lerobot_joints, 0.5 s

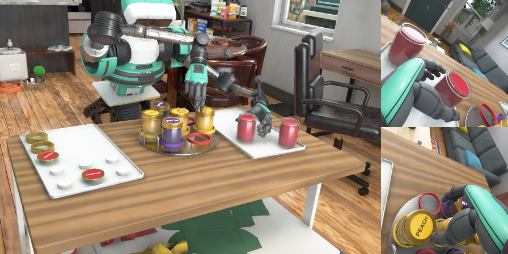R joints 140 19 -114 86 85 -90 102, 624 -86 137, 0 -3 -100, 75 -66 2, 68, tips 15 7 125, 24 89 125, 6 90 125, -10 40 65, -21 39 59. L joints 66 34 -42 76 102 -31 30, 726 72 67, 7 -97 -24, -100 -8 0, 83, tips 15 2 125, 21 -95 126, 4 -96 125, -13 -96 121, -28 -97 106. Torso joints 120. Base. Camera 1612 -965 580, -71 60 -37, 63 77 6
{"right_j1.pos": 139.9, "right_j2.pos": 18.6, "right_j3.pos": -113.8, "right_j4.pos": 85.7, "right_j5.pos": 84.7, "right_j6.pos": -90.2, "right_j7.pos": 101.6, "right_grip.pos": 70, "right_thumb_x.pos": 15.4, "right_thumb_y.pos": 6.6, "right_thumb_z.pos": 125.0, "right_index_x.pos": 23.6, "right_index_y.pos": 88.7, "right_index_z.pos": 125.5, "right_middle_x.pos": 6.4, "right_middle_y.pos": 89.8, "right_middle_z.pos": 125.3, "right_ring_x.pos": -9.9, "right_ring_y.pos": 40.5, "right_ring_z.pos": 65.3, "right_little_x.pos": -21.0, "right_little_y.pos": 39.3, "right_little_z.pos": 58.8, "left_j1.pos": 65.6, "left_j2.pos": 33.9, "left_j3.pos": -42.3, "left_j4.pos": 75.5, "left_j5.pos": 102.3, "left_j6.pos": -30.9, "left_j7.pos": 30.2, "left_grip.pos": 86, "left_thumb_x.pos": 15.0, "left_thumb_y.pos": 2.4, "left_thumb_z.pos": 124.5, "left_index_x.pos": 21.2, "left_index_y.pos": -95.4, "left_index_z.pos": 125.6, "left_middle_x.pos": 4.3, "left_middle_y.pos": -95.6, "left_middle_z.pos": 125.0, "left_ring_x.pos": -12.8, "left_ring_y.pos": -96.4, "left_ring_z.pos": 121.5, "left_little_x.pos": -27.7, "left_little_y.pos": -96.8, "left_little_z.pos": 106.2, "t1.pos": 119.9, "forward.pos": 0.0, "left.pos": 0.0, "turn_left.pos": 0.0}

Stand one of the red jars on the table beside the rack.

{"right_j1.pos": 142.7, "right_j2.pos": 37.1, "right_j3.pos": -118.7, "right_j4.pos": 90.2, "right_j5.pos": 79.7, "right_j6.pos": -85.1, "right_j7.pos": 90.4, "right_grip.pos": 76, "right_thumb_x.pos": 15.4, "right_thumb_y.pos": 3.0, "right_thumb_z.pos": 124.4, "right_index_x.pos": 23.9, "right_index_y.pos": 90.3, "right_index_z.pos": 125.0, "right_middle_x.pos": 6.2, "right_middle_y.pos": 91.0, "right_middle_z.pos": 125.3, "right_ring_x.pos": -9.9, "right_ring_y.pos": 40.6, "right_ring_z.pos": 66.5, "right_little_x.pos": -21.1, "right_little_y.pos": 39.3, "right_little_z.pos": 59.6, "left_j1.pos": 65.5, "left_j2.pos": 32.1, "left_j3.pos": -43.2, "left_j4.pos": 74.5, "left_j5.pos": 101.3, "left_j6.pos": -29.5, "left_j7.pos": 30.1, "left_grip.pos": 62, "left_thumb_x.pos": 15.0, "left_thumb_y.pos": -10.1, "left_thumb_z.pos": 124.6, "left_index_x.pos": 21.2, "left_index_y.pos": -82.9, "left_index_z.pos": 125.6, "left_middle_x.pos": 4.3, "left_middle_y.pos": -81.7, "left_middle_z.pos": 125.0, "left_ring_x.pos": -12.8, "left_ring_y.pos": -82.5, "left_ring_z.pos": 121.5, "left_little_x.pos": -27.7, "left_little_y.pos": -84.4, "left_little_z.pos": 109.3, "t1.pos": 119.5, "forward.pos": 0.0, "left.pos": 0.0, "turn_left.pos": 0.0}
